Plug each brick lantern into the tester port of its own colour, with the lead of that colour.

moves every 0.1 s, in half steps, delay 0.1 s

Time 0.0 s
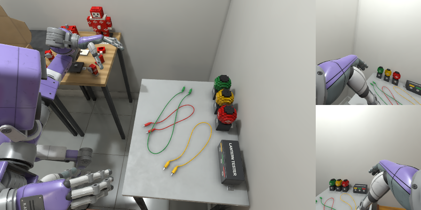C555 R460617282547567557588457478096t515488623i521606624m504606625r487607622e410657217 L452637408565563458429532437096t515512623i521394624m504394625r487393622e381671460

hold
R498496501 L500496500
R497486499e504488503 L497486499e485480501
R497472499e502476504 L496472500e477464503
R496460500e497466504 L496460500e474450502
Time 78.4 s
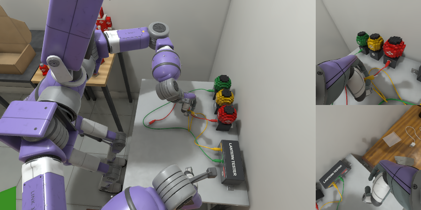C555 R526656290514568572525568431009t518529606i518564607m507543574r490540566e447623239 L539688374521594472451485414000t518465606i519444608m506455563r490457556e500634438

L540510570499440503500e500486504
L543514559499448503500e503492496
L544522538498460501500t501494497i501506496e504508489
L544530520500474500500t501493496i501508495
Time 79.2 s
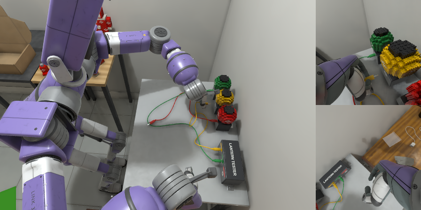C555 R526656290514568572525568431009t518529606i518564607m507543574r490540566e447623239 L557698388530594483498483402000t518465606i519444608m506455563r490457556e502637432

Lt501491496i501509495
Lt501494498i501506497
Lt501495498i500505497
L500500500500498500500
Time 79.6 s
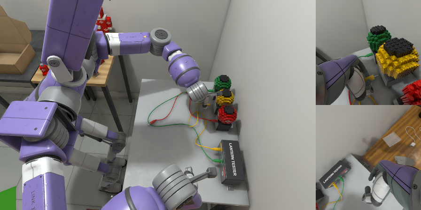C555 R526656290514568572525568431009t518529606i518564607m507543574r490540566e447623239 L558699388530594483498483402001t518465606i519444608m506455563r490457556e502637431

hold
hold
L506500499501504497500
L513498500500508496500
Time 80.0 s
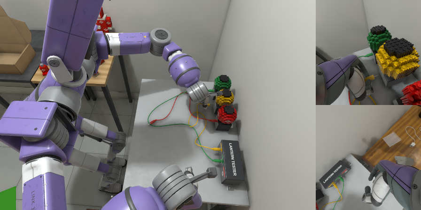C555 R526656290514568572525568431009t518529606i518564607m507543574r490540566e447623239 L558699388531594483497483402001t518465606i519444608m506455563r490457556e502637431

L513498500500508496500
L512500501
L511500499
L510500497
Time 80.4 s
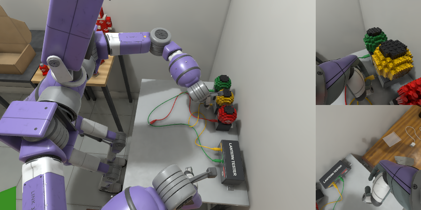C555 R526656290514568572525568431009t518529606i518564607m507543574r490540566e447623239 L561699388532593482494483402001t518465607i519444608m506455563r490457556e503637431

hold
hold
hold
L504498500t501491496i502509495m500500501r500500501
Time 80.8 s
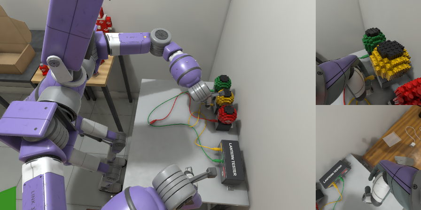C555 R526656290514568572525568431009t518529606i518564607m507543574r490540566e447623239 L562699387532593482494483402001t518465606i519444608m506455563r490457556e503637430

L509498500t501487493i503513492
L513498498t502485491i503514490
L514500497t503482489i504517488
L517500498t503480488i504519486m500500499
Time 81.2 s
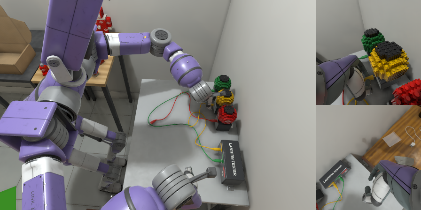C555 R526656290514568572525568431009t518529606i518564607m507543574r490540566e447623239 L563699387532593482494483402000t517465606i519444608m506455564r490457556e503637429

L515500499t504478486i505521484r500500499
L517498498t505476483i506523481
L520498499499500498500t505474481i506525479
L523498497
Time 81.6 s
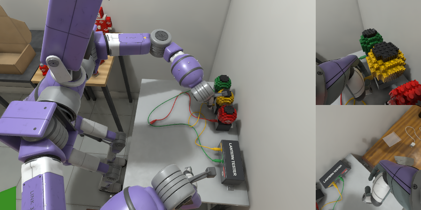C555 R526656290514568572525568431009t518529606i518564607m507543574r490540566e447623239 L565699387532593482493483402000t516464605i519444608m506455563r490457556e503637428

L523500497
hold
hold
hold
L509498500
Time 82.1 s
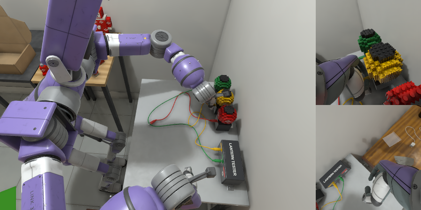C555 R526656290514568572525568431009t518529606i518564607m507543574r490540566e447623239 L566699387532593482494483402000t514463605i518443608m506455563r490457556e503637427

L503498501
L498498501
L496498500
L496498500
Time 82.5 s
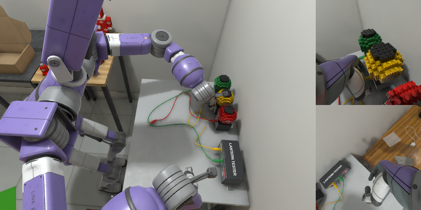C555 R526656290514568572525568431009t518529606i518564607m507543574r490540566e447623239 L565699387532593482494483402000t516463605i519443608m506455563r490457556e503637428

hold
hold
Lt503486492i503515491
L496494500t499500500i500501500
L492484502t500501500i500499500
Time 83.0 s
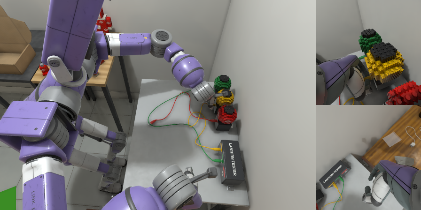C555 R526656290514568572525568431009t518529606i518564607m507543574r490540566e447623239 L565699387532593482494483402000t516464606i518443609m506455563r490457556e503637428

L487476502t500501499i500498499
L481466503t500502499i500499499
R499500503498502501500 L478458505t500505500i499495500m500501503r500501502
R494504514495512503500 L469448505t501505501i499494500m500501506r500501505
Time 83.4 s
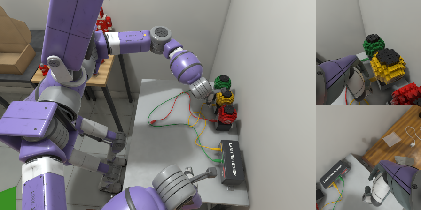C555 R526657290514568572524568431009t518529606i518564607m507543574r490540566e448623239 L561692388532593481493483402003t516467605i518440608m506456563r490457556e503633432

R488506529489526505500 L461436506498500501500r500501505
R478510545480542510500 L455432514495504503500m500500506r500501505e486448543
R474514560476552514500 L454432523488508504500m500500506r500501505e476446559
R473518567474558515500 L455436545477516507500r500501504e453464593
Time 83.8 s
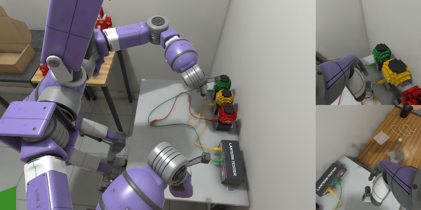C555 R522659298528578556497559419009t518529606i518564607m507543574r490540566e456621243 L552677390531592476490478403008t517470606i518435608m506457571r490459563e499624442

R473518567471560514500e596468561 L459444565464526509500r500501503
R473516570471562514500 L462446575458530510500
R473516570471562514500 L463450577458530510500m500500501
R476520568471562514500 L466454571461528511500
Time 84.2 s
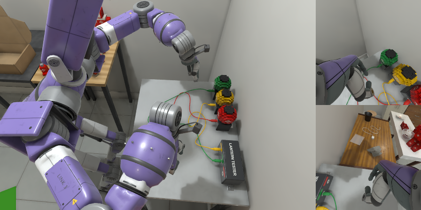C555 R517663312537590522454538420009t518529606i518564607m507543574r490540566e478616259 L542665405517582445474450417009t517470606i517435608m506457574r490460566e480622467

R478520567471562514500e566400617 L472458564464526509500e452502538
R476520568474564515500e552398621 L478468549471520505500e438508542
R477514565475568513500 L481480534479514502500
R477520570482566513500 L492488515
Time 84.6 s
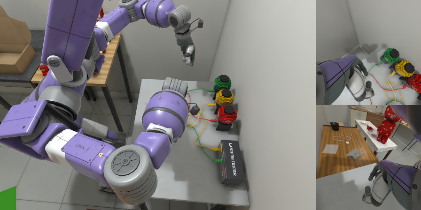C555 R511668326529595485417517446009t518529606i518564607m507543574r490540566e491604284 L536657415504568427465432435009t517470606i517435608m506457574r490460566e466623477

R479524569488566513500
R477524570496568509500
R476522568501568506500
R476520568503570505500
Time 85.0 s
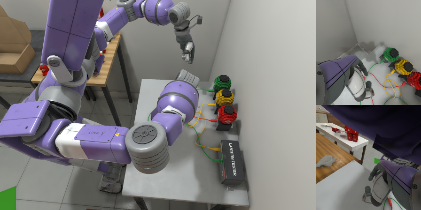C555 R505673341509595470400508494009t518529606i518564607m507543574r490540566e496610297 L536656415503568427465432436009t517470606i517435608m506457574r490460566e466623477

R477522565504568504500e507518510
R479522564504568504500e504512503
R477522565504568504500e501516493
R477522565504570503500
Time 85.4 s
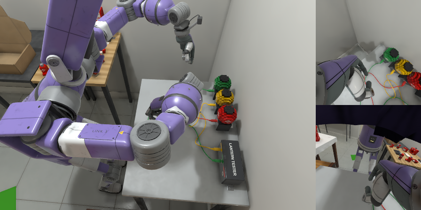C555 R499678356490595471411504545009t518529606i518564607m507543574r490540566e497614299 L536656415503568427465432436009t517470606i517435608m506457574r490460566e466623477

R477524561504568503500
R481536550505556502500
R487548536505542502500
R491556522503526501500
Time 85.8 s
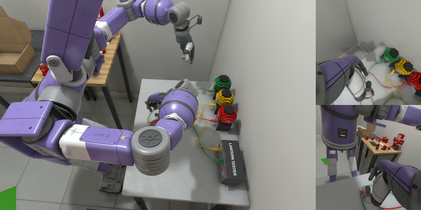C555 R494686368477595480437501578009t518529606i518564607m507543574r490540566e497619296 L536656415503568427465432436009t517470606i517435608m506457574r490460566e466623477

R496556511502512499500
R500550504
R500538500
R499520498502500499500
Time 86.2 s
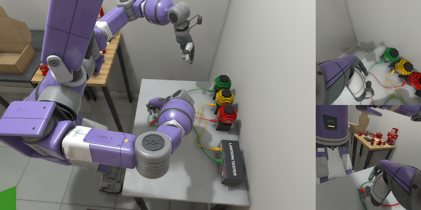C555 R493696369476595482441501581009t518529606i518564607m507543574r490540566e498625297 L536656415503568427465432436009t517470606i517435608m506457574r490460566e466623477

R500506500
hold
hold
R500514500
R500528500
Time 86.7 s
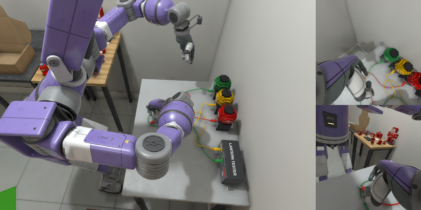C555 R493697369476595482441500581009t518529606i518564607m507543574r490540566e498626297 L536656415503568427465432436009t517470606i517435608m506457574r490460566e466623477

R500534500
R500532500500502500500
R500528500
R502522499
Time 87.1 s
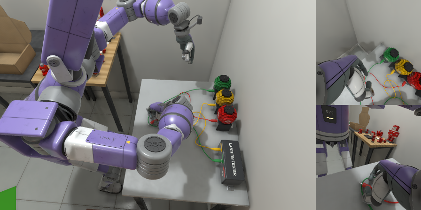C555 R493705369476595483442500582009t518529606i518564607m507543574r490540566e498630298 L536656415503568427465432436009t517470606i517435608m506457574r490460566e466623477

R500518500
R500514500
R500508500
hold
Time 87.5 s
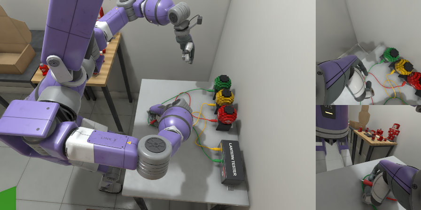C555 R493708369476595483442500582009t518529606i518564607m507543574r490540566e498632298 L536656415503568427465432436009t517470606i517435608m506457574r490460566e466623477

hold
Rt499504501i500496501
hold
Ri500496500
Rt499504500i500495500
Ri500495500
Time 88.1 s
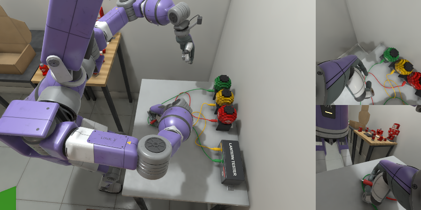C555 R494708369476595483442500582005t518532607i518560608m507543574r490540566e498632298 L536656415503568427465432436009t517470606i517435608m506457574r490460566e466623477

Ri500495500
Rt499499500i500499500
Rt500503498i501496498m500500499r500500499
Rt501508496i502492495m500500497r500500497
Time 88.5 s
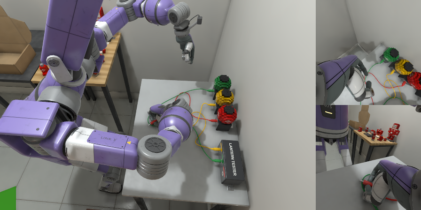C555 R493708369476595483442500582002t518533606i518557608m507543574r490540566e498632298 L536656415503568427465432436009t517470606i517435608m506457574r490460566e466623477

Rt501511495i502490494
Ri502490495m500500497r500500497
Rm500500497r500500497
Rt500510496m500500497
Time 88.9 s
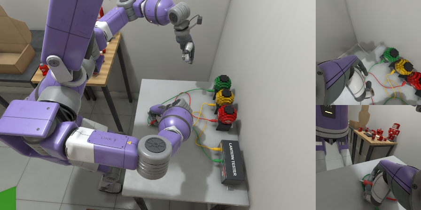C555 R494708369476595483442500582000t518535605i521556607m507543571r490540562e498632298 L536656415503568427465432436009t517470606i517435608m506457574r490460566e466623477

Rm500500497r500500497
hold
Rt501510495i499490495m500500497r500501497
hold
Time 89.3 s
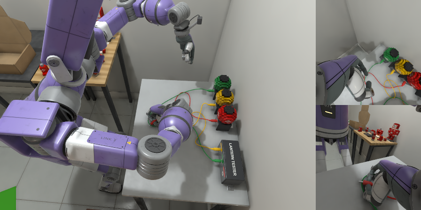C555 R493708369476595483442500582000t518535606i522556607m507543567r490540559e498632298 L536656415503568427465432436009t517470606i517435608m506457574r490460566e466623477

R500496500m500500497r500501498
R500484500
R500470500500496500500t501509496i498491496m500501498r500501499
R500458500500494500500t501506497i498494497
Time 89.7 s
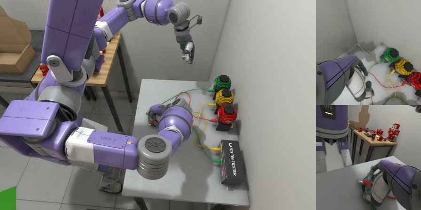C555 R494706369476595482442500581000t517535606i522555608m507543564r490541557e498630298 L536656415503568427465432436009t517470606i517435608m506457574r490460566e466623477

R500442500500490500500t501505498i498495498m500501499r500501499
R500428500499484498500i500495497m500501499r500501499
R506426490497472499500
R517434476496460497500
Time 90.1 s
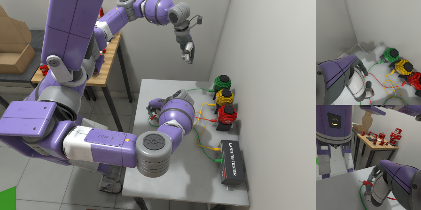C555 R494692369479596480434501575001t517534606i519556608m507545562r490543556e498622299 L536656415503568427465432436009t517470606i517435608m506457574r490460566e466623477

R530456458496450497500t501506497i501493496
R539484444496442497500t501507496
R544502437496440496500t500508496i501491495
R546508436496440496500t501509495i502490494
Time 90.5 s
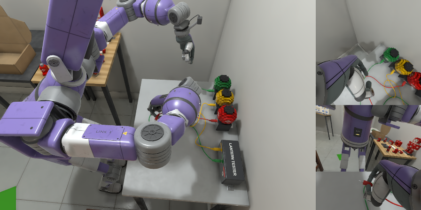C555 R501685358491596472410504543001t517534606i519556608m507545562r490543555e498619303 L536656415503568427465432436009t517470606i517435608m506457574r490460566e466623477

R547508434497440495500t501510495i502489494
R546508432496440493500t501511495e499484503
R546508432496438493500
R545508435497438495500
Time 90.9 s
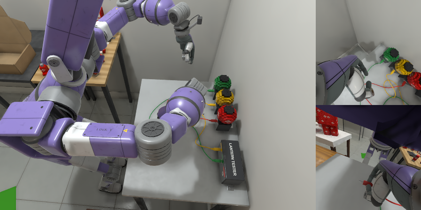C555 R512686344509595470400509499001t517535606i519555608m507545562r490543555e498617303 L536656415503568427465432436009t517470606i517435608m506457574r490460566e466623477

R545508435501438497500
R544506435502440499500
R544506435504440498500
R544506435504438498500
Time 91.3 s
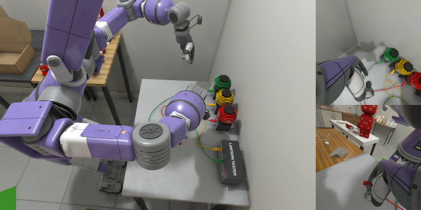C555 R523687330522595479411511455001t516535606i519555608m507545562r490543555e497615296 L536656415503568427465432436009t517470606i517435608m506457574r490460566e466623477

R545506435504438498500
R544506435504440498500
R544508437504440500500t501509495i502491494
R546510441506442499500t501510495i502490494e477484449
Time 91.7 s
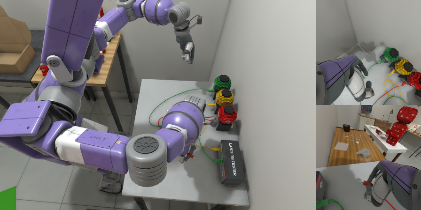C555 R533689316530595494441514420001t516535606i519555608m507545562r490543555e493613285 L536656415503568427465432436009t517470606i517435608m506457574r490460566e466623477

R548514449504452500500t501511494i502489493e481496458
R544522467502466499500e491508478
R544530480502476499500
R541534488502486499500
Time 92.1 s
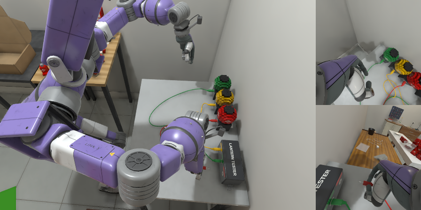C555 R543693307529595507470516406001t516535606i521555608m507545562r490543555e491613279 L536656415503568427465432436009t517470606i517435608m506457574r490460566e466623477

R537530493502492499500
R531526495499494498500
R520518499499496498500t502509495i500491495
Rt502506497i499495497
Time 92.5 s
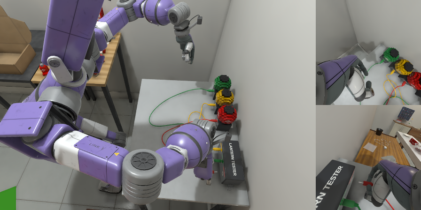C555 R551699306529595509476517404001t515535606i521555608m507545562r490543555e493618282 L536656415503568427465432436009t517470606i517435608m506457574r490460566e466623477

Rt502504498i499496498
R500500500
Ri501494497
Rt500505498
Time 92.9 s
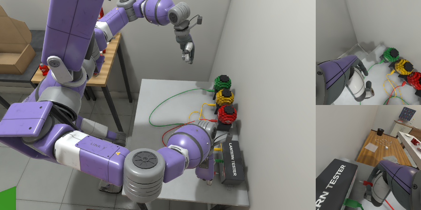C555 R551699306529595509477517404001t517534606i519556608m507545562r490543555e493618282 L536656415503568427465432436009t517470606i517435608m506457574r490460566e466623477

hold
R508498498500496500500
R515498499500494500500
R515500499500494500500
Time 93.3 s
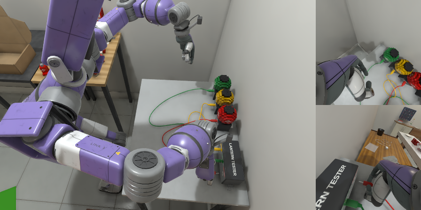C555 R552699305529595510479517404001t516534606i519556608m507545562r490543555e493618282 L536656415503568427465432436009t517470606i517435608m506457574r490460566e466623477

R513500498
R510500497
R508500498
R504500500
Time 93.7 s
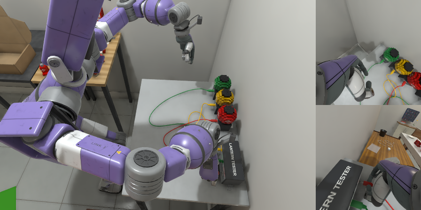C555 R555699305529595510480517403001t516534606i519556608m507545562r490543555e493619283 L536656415503568427465432436009t517470606i517435608m506457574r490460566e466623477

hold
hold
R505498502t501506496i501493496m500500501r500500501
R508496503t501511494i501489494
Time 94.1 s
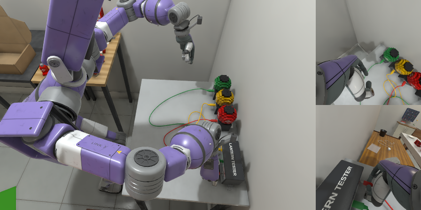C555 R555699305529595510480517403001t516534606i519556608m507545562r490543555e493619284 L536656415503568427465432436009t517470606i517435608m506457574r490460566e466623477

R512498501t502515492i502485491
R513500500t503517490i504483488
R514500502t503520488i504481486
R514498502t504522486i505479484
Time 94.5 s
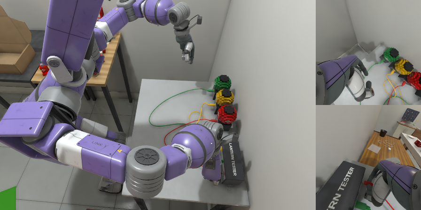C555 R557699305529595510480517403000t515535606i519556608m507545563r490543556e494619285 L536656415503568427465432436009t517470606i517435608m506457574r490460566e466623477

R518498500t505524484i505477482
R520500499t506526482i506475479r500500499
R522500500 L503502501
R521498501
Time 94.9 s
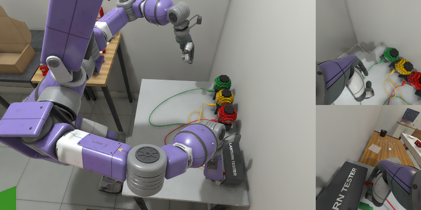C555 R559699305529595510480517403000t514536605i519556608m507545563r490543556e495620286 L536656415503568427465432436009t517470606i517435608m506457574r490460566e466623477

hold
hold
hold
R509498500
R503498501
